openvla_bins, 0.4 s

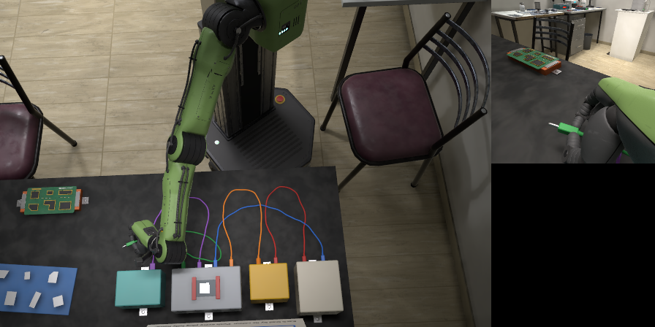R -345 245 1455, -46 49 74, -38 -86 33, 0, tips 18 36 105, 19 56 108, 6 44 63, -10 42 56. Base. Camera 1471, -2 -37 -93

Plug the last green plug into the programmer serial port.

128 121 111 128 128 128 0 128 128 128 128 128 128 128 128 128 128 128 128 128 128 128
